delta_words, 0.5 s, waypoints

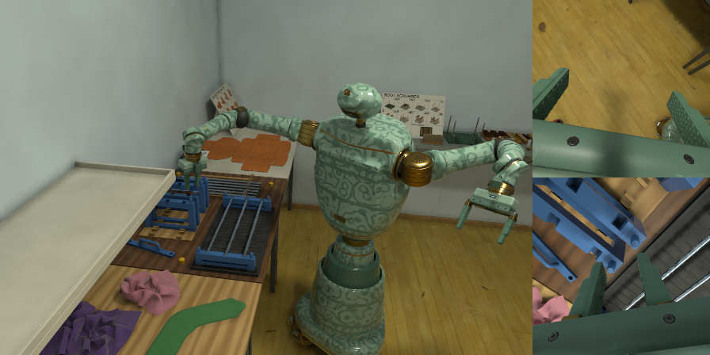R -293 791 1468, -9 100 1, 71 6 70, 36. L 629 662 967, -44 78 -45, -57 15 81, 110. Base. Camera 1004, 1 46 89, 100 -2 0

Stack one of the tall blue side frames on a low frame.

R left 71 down 28 away 29 tipaway 8 ccw 33 tipleft 10 L right 0
